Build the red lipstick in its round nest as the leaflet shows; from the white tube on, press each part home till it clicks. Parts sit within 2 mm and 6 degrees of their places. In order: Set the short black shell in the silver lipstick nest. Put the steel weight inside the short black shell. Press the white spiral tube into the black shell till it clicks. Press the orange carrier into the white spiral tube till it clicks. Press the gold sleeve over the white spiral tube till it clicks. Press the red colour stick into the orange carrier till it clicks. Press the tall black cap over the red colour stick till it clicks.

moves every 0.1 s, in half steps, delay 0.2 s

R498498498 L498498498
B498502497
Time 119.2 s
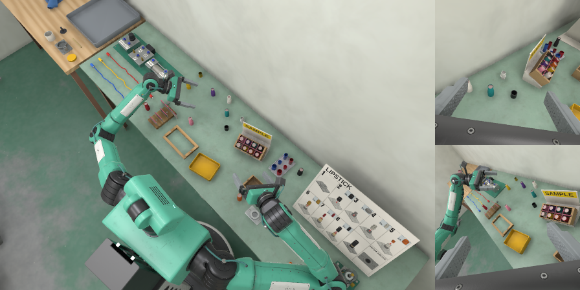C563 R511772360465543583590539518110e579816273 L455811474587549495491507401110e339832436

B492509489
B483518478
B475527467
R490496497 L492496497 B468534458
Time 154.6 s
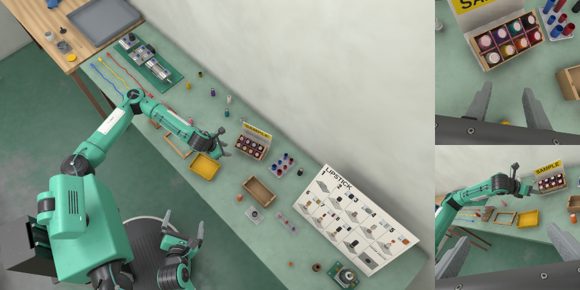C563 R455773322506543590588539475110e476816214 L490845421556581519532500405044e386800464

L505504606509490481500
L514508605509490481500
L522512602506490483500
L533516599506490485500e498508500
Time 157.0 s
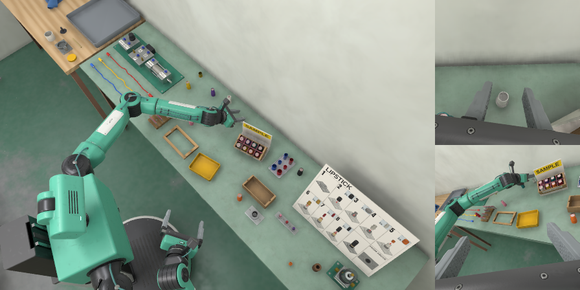C563 R455773322506543590588539475110e476816214 L509857473572559538547500412044e378810466

L503530505
L502528502
L500524500
L498520498
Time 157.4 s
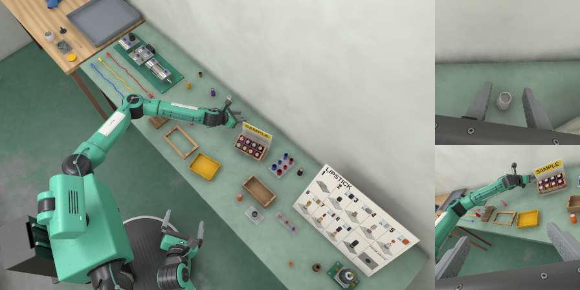C563 R455773322506543590588539475110e476816214 L510862475572559538547500412044e380813465

L498510498
L498502500
hold
L498498502500500500460
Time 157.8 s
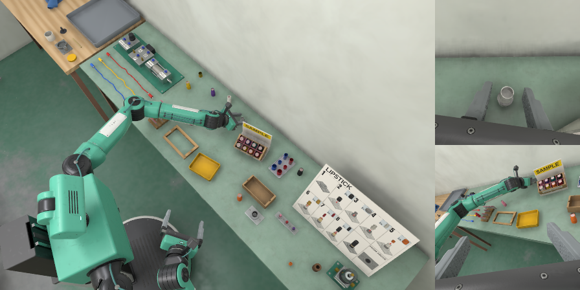C563 R455773322506543590588539475110e476816214 L511867475572559538547500412044e380815464

L498498500500500500460
L498498500500500500471
hold
hold
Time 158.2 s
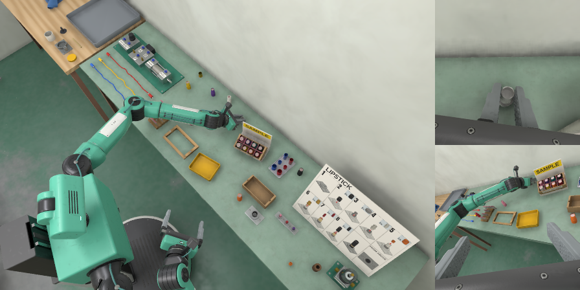C563 R455773322506543590588539475110e476816214 L510867475572559538547500412017e380815464

hold
L496486499
L492472497
L482452487
L469436475500502500500
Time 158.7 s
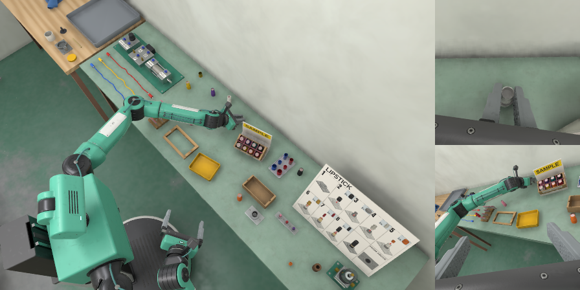C563 R455773322506543590588539475110e476816214 L510865475571559538547500412017e380815464

L455430459500504500500
L448430442500506500500
L446440426500506500500
L449450416500508500500
